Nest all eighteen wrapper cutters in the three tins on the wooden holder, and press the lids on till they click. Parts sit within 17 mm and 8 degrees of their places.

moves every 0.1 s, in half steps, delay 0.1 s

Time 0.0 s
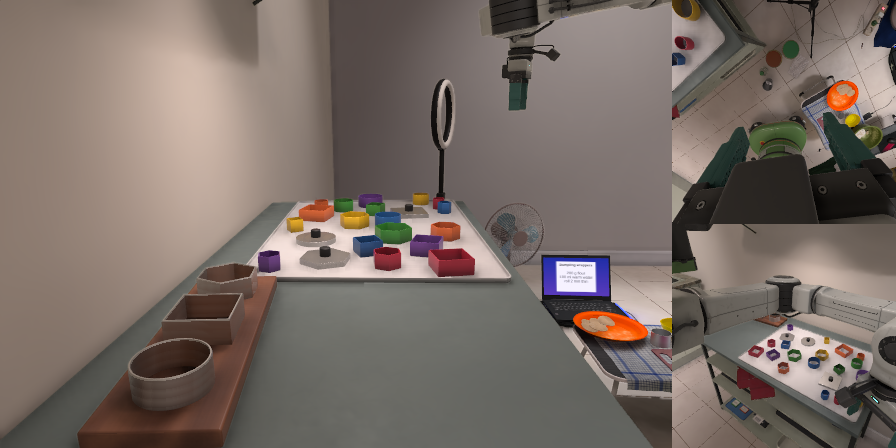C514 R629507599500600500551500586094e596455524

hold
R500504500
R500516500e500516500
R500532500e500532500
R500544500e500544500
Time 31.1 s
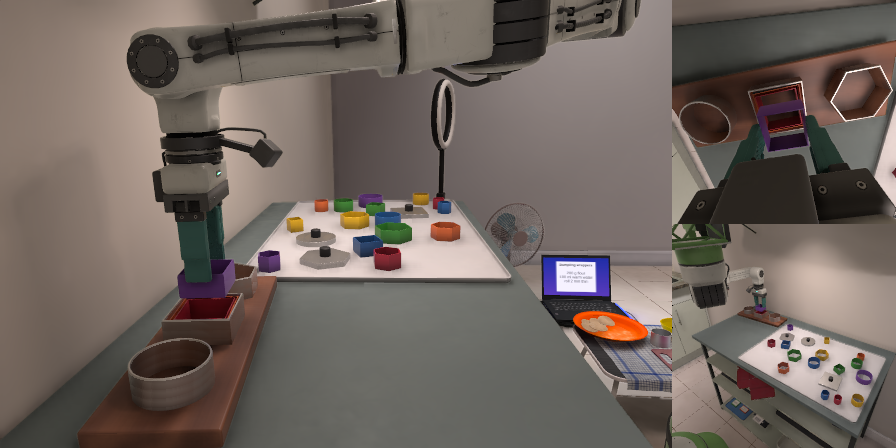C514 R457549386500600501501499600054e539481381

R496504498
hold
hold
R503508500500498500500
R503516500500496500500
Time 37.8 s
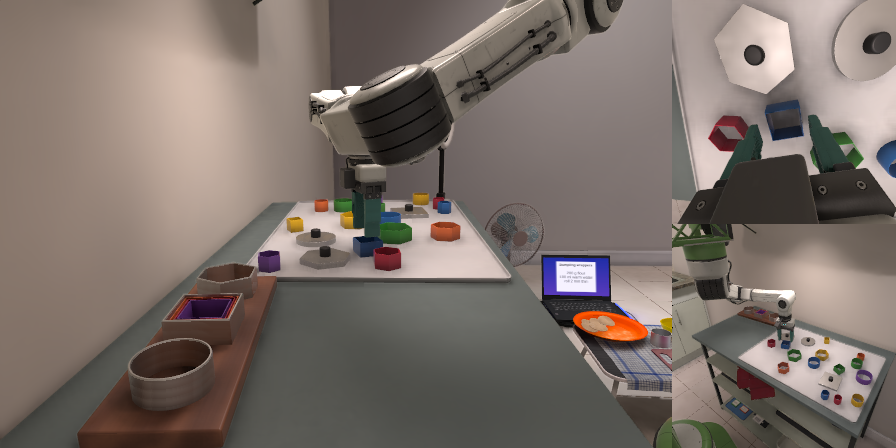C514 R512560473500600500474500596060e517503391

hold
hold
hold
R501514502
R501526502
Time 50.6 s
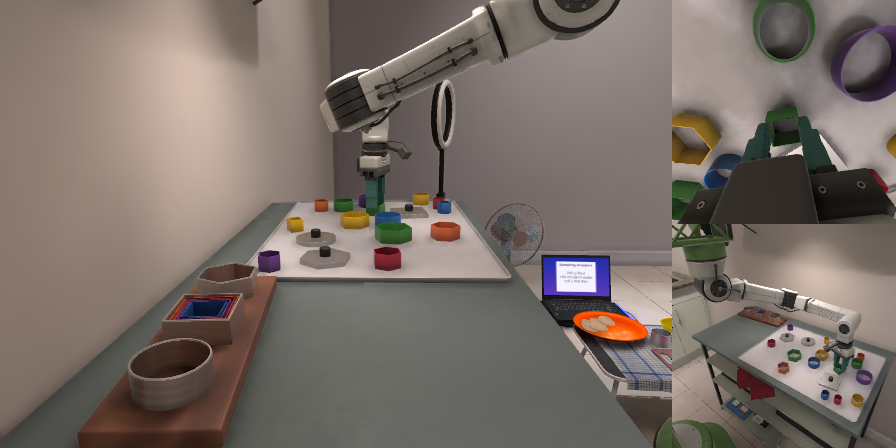C514 R523565556500600500544500590038e508498475

R498436494500498500500e485466495
R495422483500496500500e478458484
R484428458500496500500e471464461
R471450427499494498500
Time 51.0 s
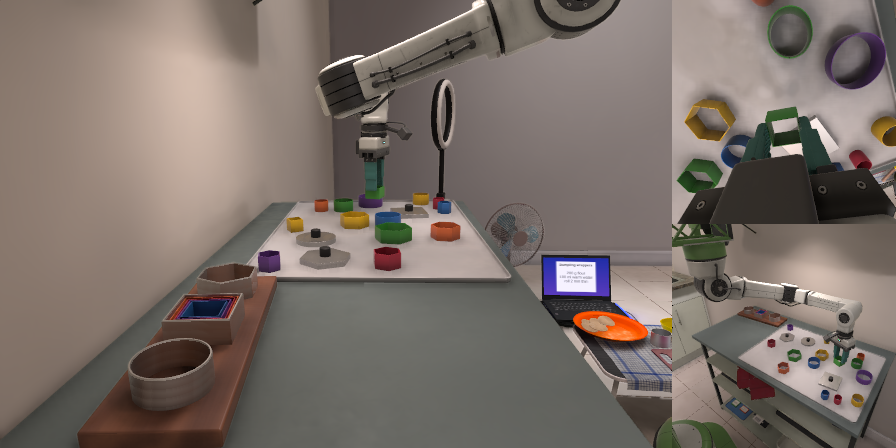C514 R522550552499600500542500591038e504491471

R462472405499492498500
R461488398500492500500
R461498395500492500500e483506393
R460500394499492498500e488500393
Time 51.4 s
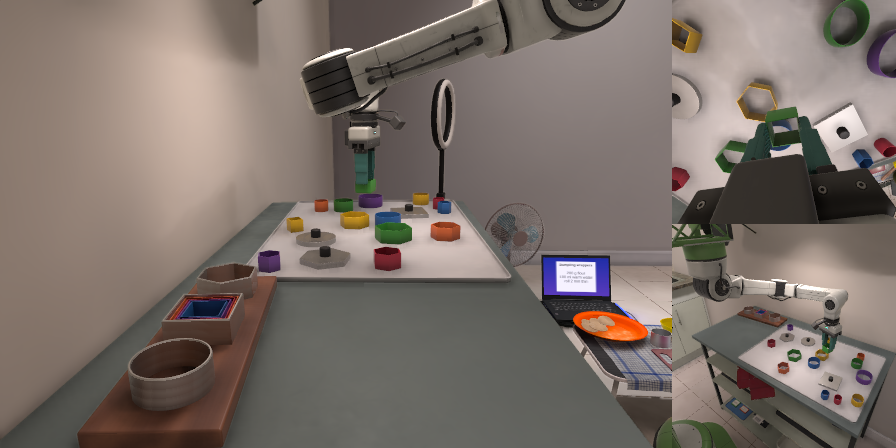C514 R514546531499600501537499593038e498492449

R459500395499492498500e496500392
R459500395499492498500e503500394
R460500394498492501500e510500393
R460500394498492501500e515498393
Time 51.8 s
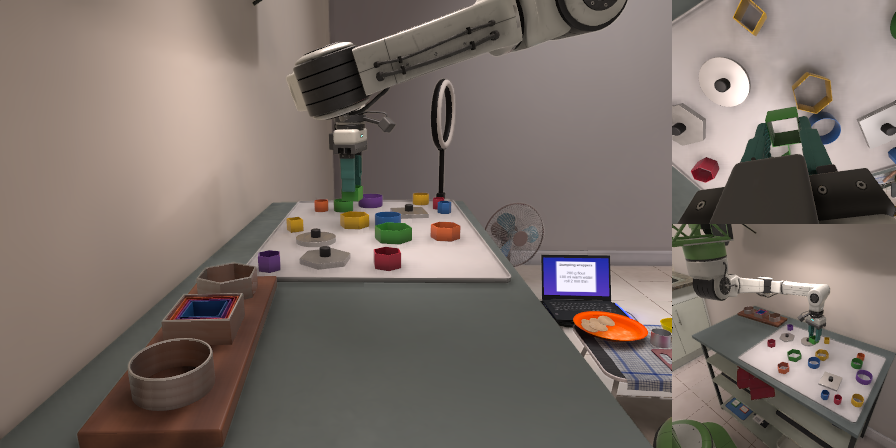C514 R505546508500600500532500595038e499492426

R460498397499494498500e521496396
R459498395499492498500e528496401
R459498395500492500500e533492402
R459500395500492500500e537488406
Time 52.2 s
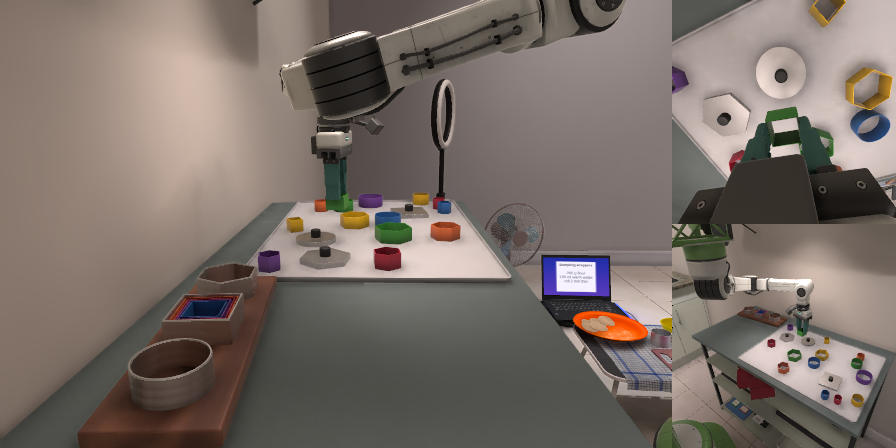C514 R496546486500600500526500597038e504491403

R460500397500492500500
R460498397498492501500
R459498395498492501500
R459500395500492500500
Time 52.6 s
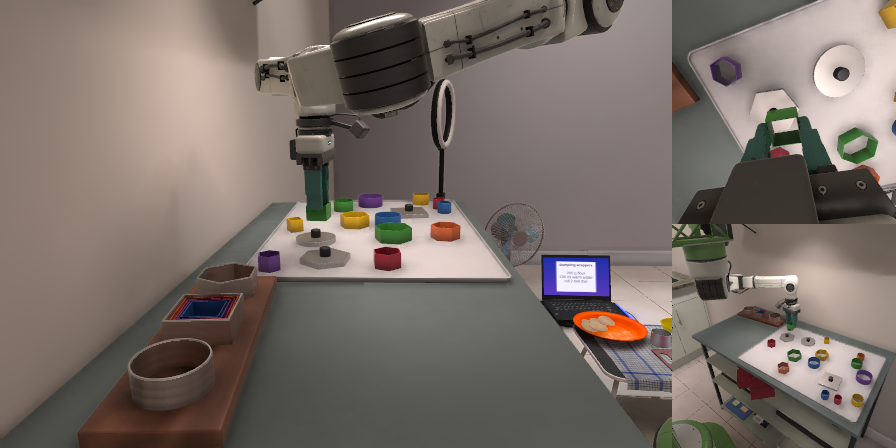C514 R487546464500600500521500598038e514489385

R459500395500494500500e548486436
R460498397500492500500e545482445
R460498397500492500500e544484450
R459500395498492501500e542490457
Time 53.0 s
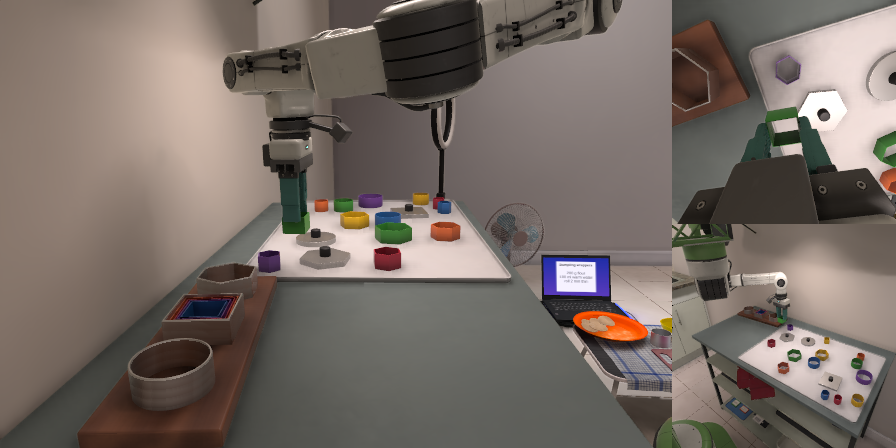C514 R478546441500600501515499599038e525486373

R459500395498492501500e538490464
R459498395500492500500e535486467
R459498395500492500500
R460498397498492501500
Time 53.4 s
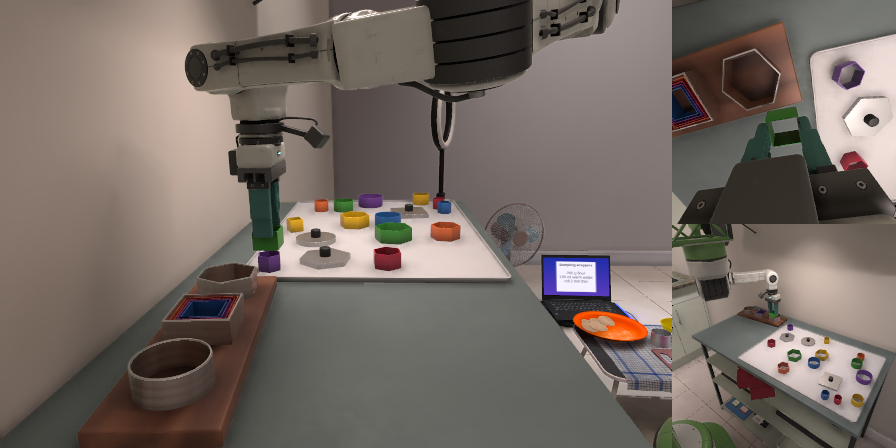C514 R469546419500600501509499600038e532484365

R460500397498492501500
R459500395500492500500e515488487
R461502401500494500500
R466504413498494501500
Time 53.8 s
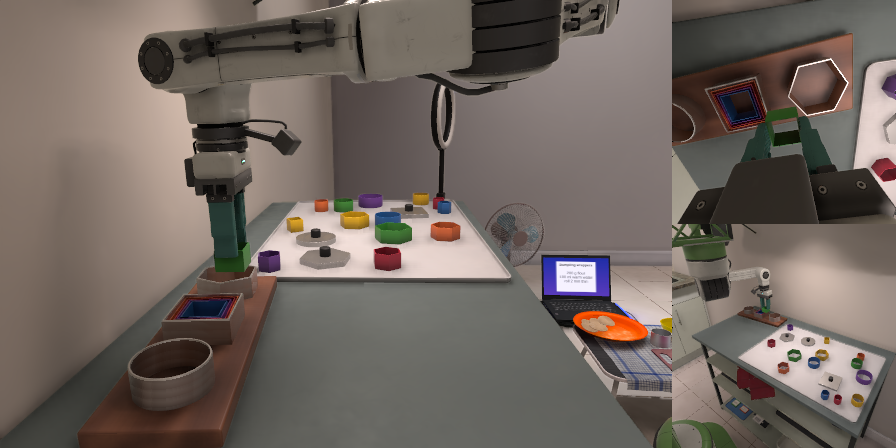C514 R460546397500600501504499600038e536482363

R475512432498494501500
R482518455
R490516477
R496508493
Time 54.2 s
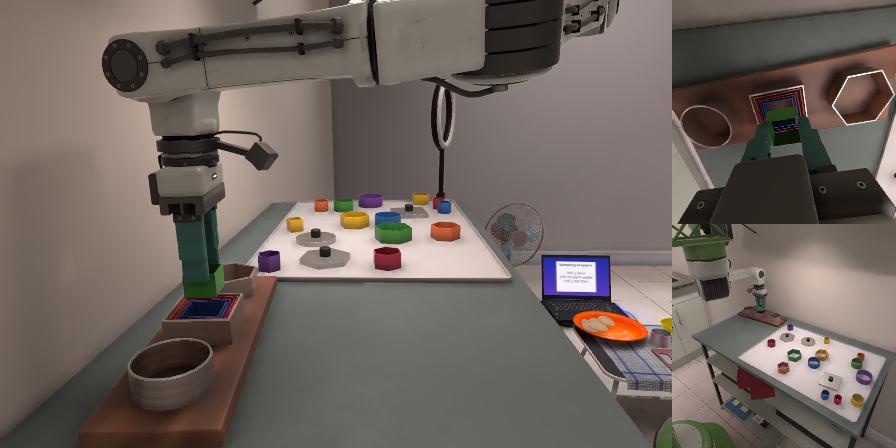C514 R456549386500600500502500600038e535484363

R500502497500498500500
hold
hold
R501508502
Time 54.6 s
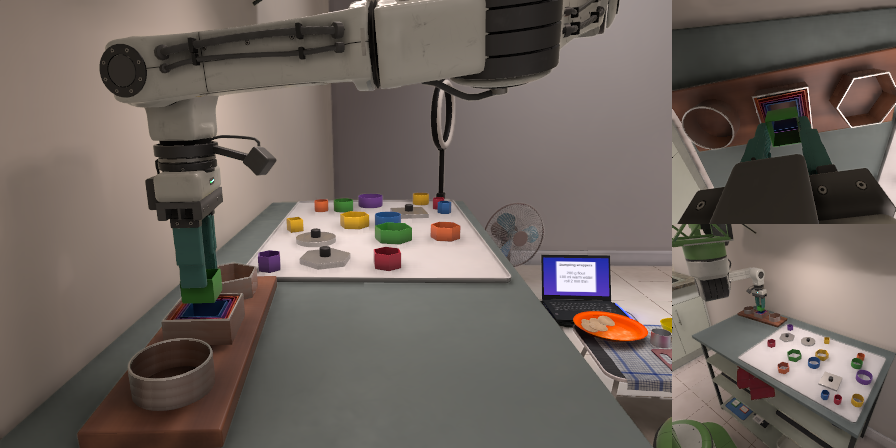C514 R456550386500600500501500600038e536484363

R503518500
R502522499
R500520497
R500522500e497504503
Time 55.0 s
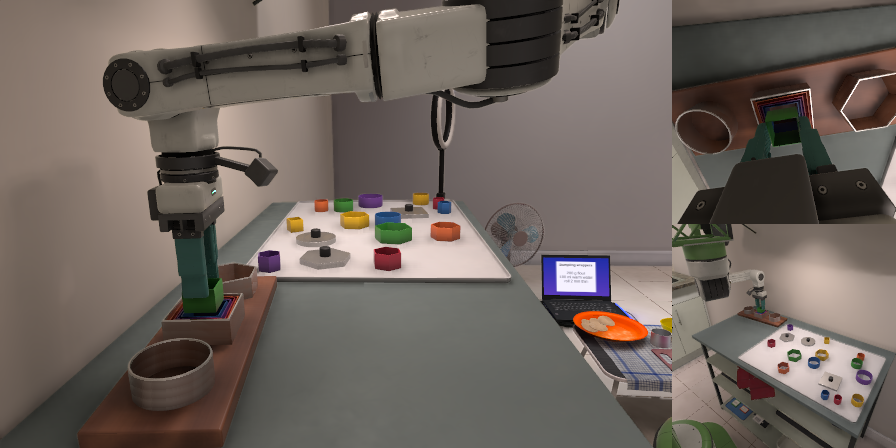C514 R456554386500600500501500600038e536486364

R501522502
R500516500
R500512500
hold
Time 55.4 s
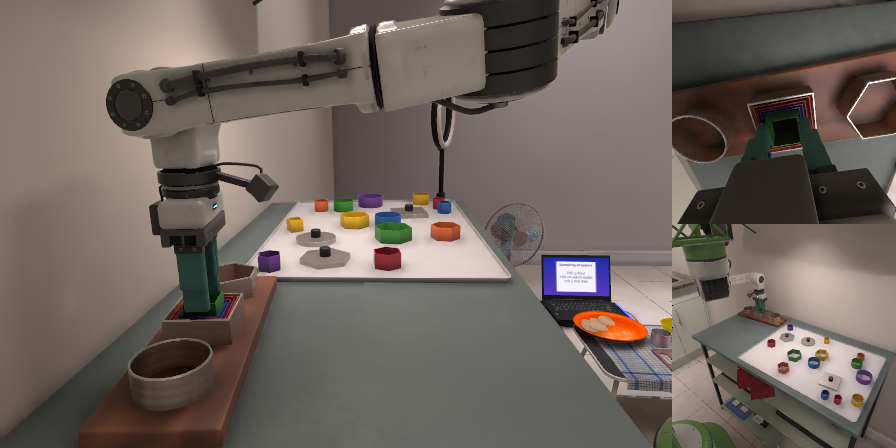C514 R456558386500600500501500600038e535487364

hold
hold
R500500500500500500510
R500500500500500500506
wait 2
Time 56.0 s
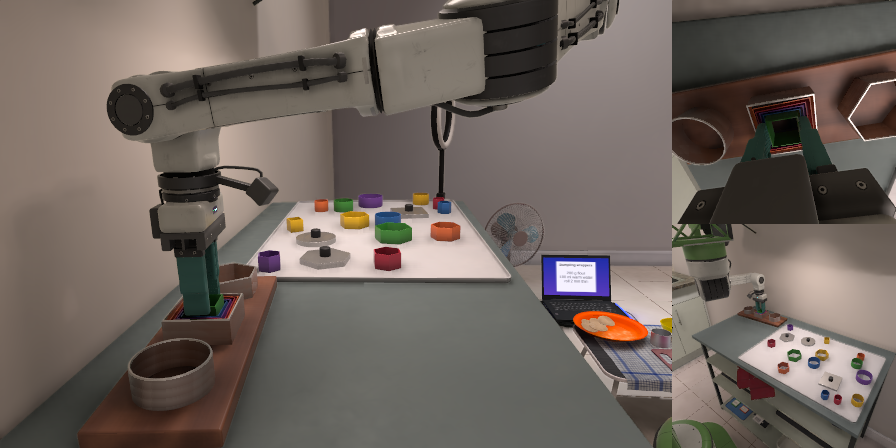C514 R456558386500600500501500600044e535488364

R501486504
R501464510
R504454529500498500500
R508462557500496500500
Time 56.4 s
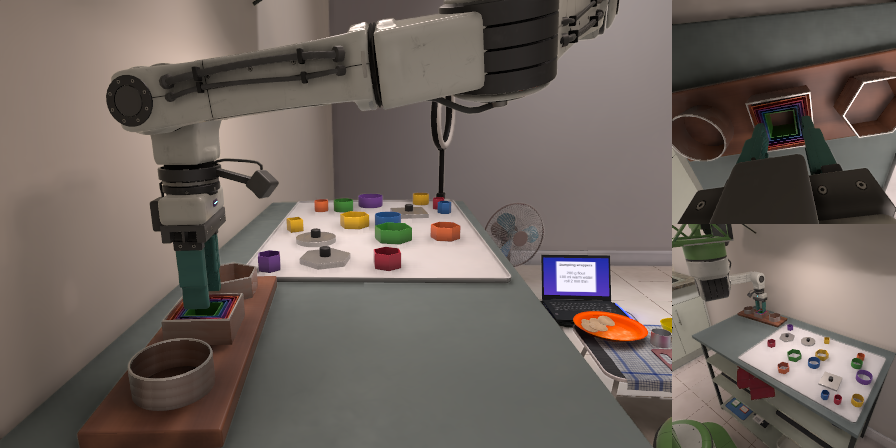C514 R457554387500600500500500600044e535485364

R512478586500494500500e482492510
R512490601500492500500e473498518
R513498609500490500500e469504525
R514500610500490500500
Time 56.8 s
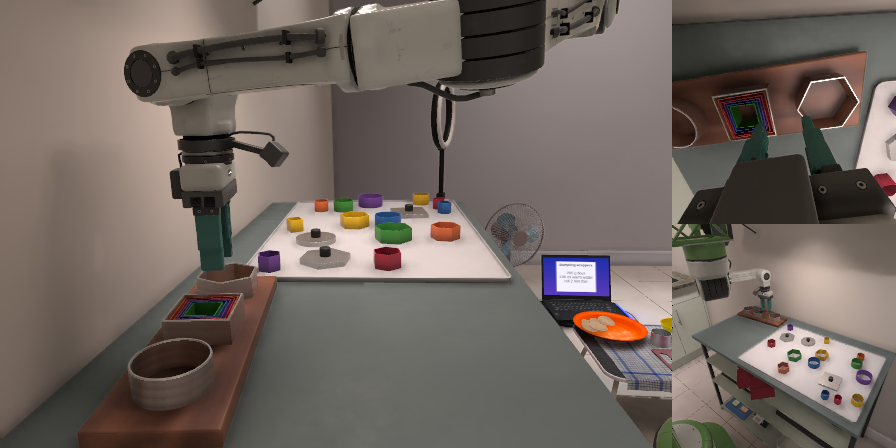C514 R459550406500600500495500600044e530485367

R514500610500492500500
R513500609502492499500
R513500609502490499500e456506544
R513500609500490500500
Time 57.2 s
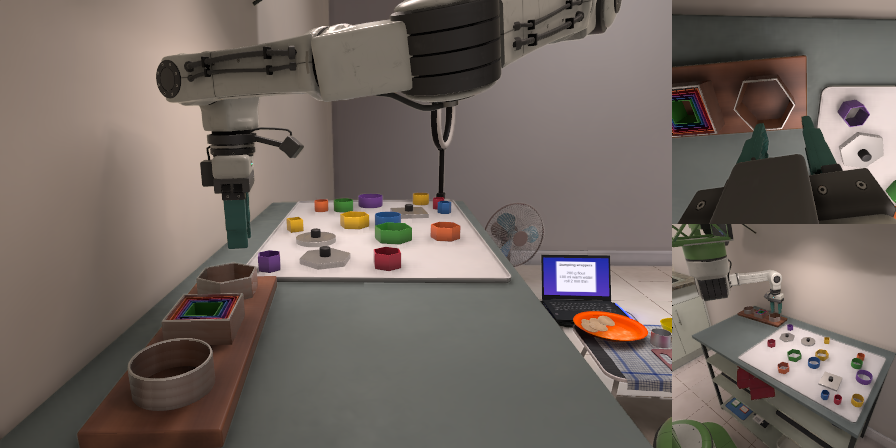C514 R462550429500600500489500599044e522487375

R513500609500492500500
R513502609500492500500
R514500610500490500500e455506564
R514500610500490500500e454502569
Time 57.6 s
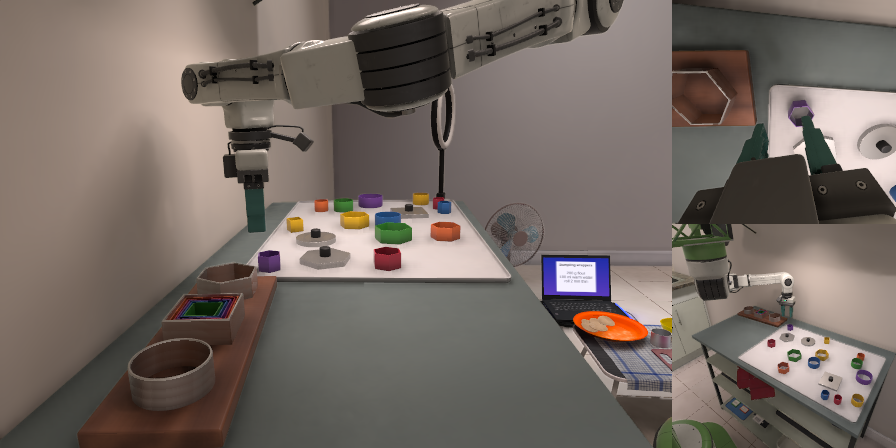C514 R464550452500600500482500598044e512489388

R513500609500492500500e459504571
R513500609500492500500e463506576
R513500609501490502500e465506579
R514500607501490502500e468502582
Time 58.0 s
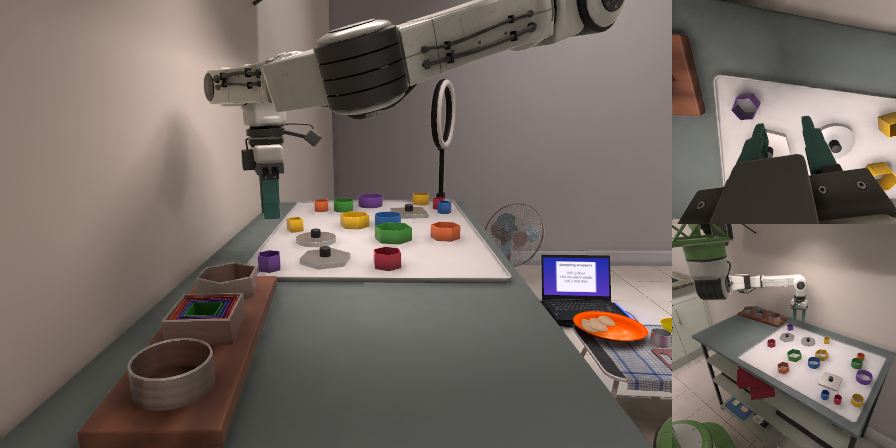C514 R467550476500600499475501597044e504490405

R514500607502490499500
R513498609502492499500
R513502609500492500500
R513506609501492502500e484498597
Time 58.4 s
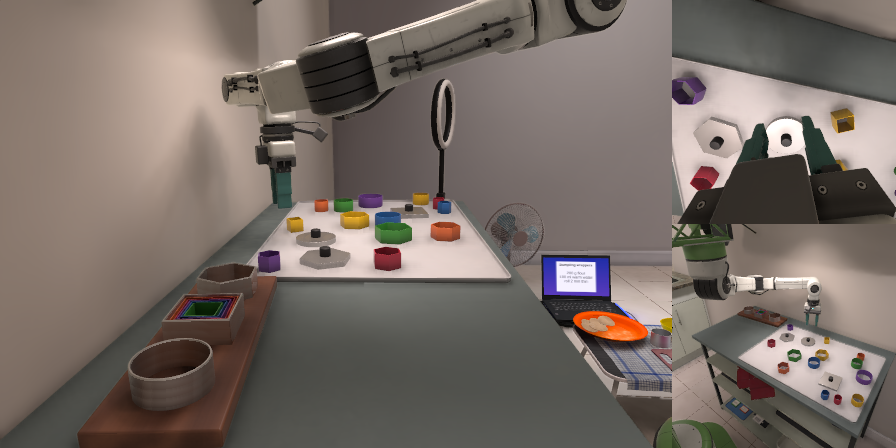C514 R470550499500600500469500595044e499491424

R512516599501492502500
R511532579500492500500
R507542553500492500500
R504542529
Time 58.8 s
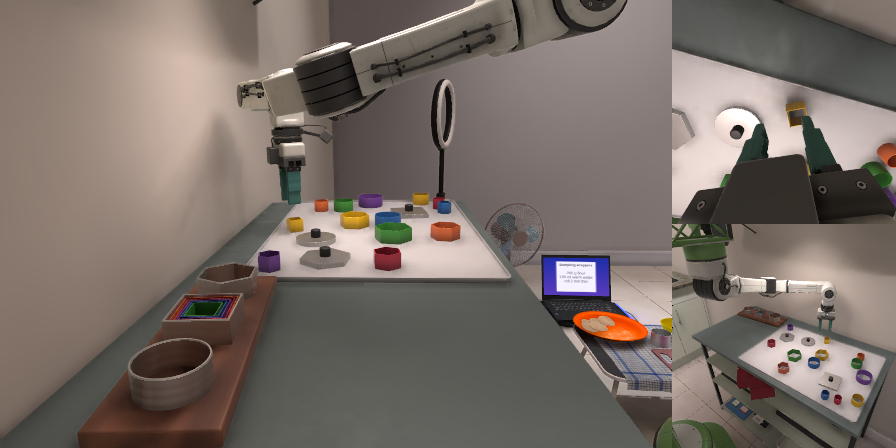C514 R473555518501600500463501593044e498493441

R501528510501498502500
hold
R500502500
hold
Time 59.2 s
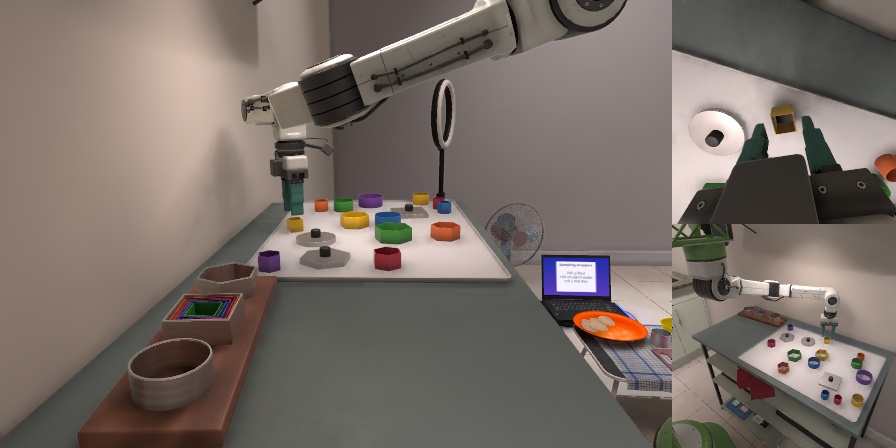C514 R473560520500600500461500592044e499495442

hold
R502512499
R503526500500498500500
R503526500
R500518500
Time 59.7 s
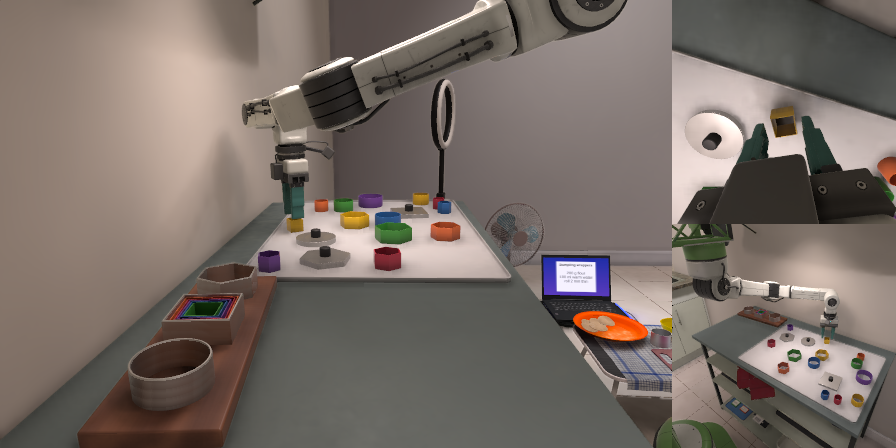C514 R473564520500600500460500592044e500497442

hold
hold
hold
R500498500500500500482
hold
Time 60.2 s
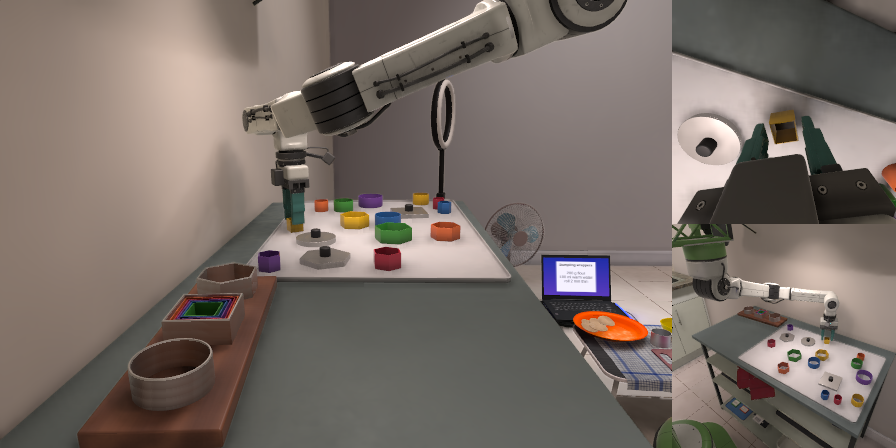C514 R473566520500600500460500592044e500498443

hold
hold
hold
hold
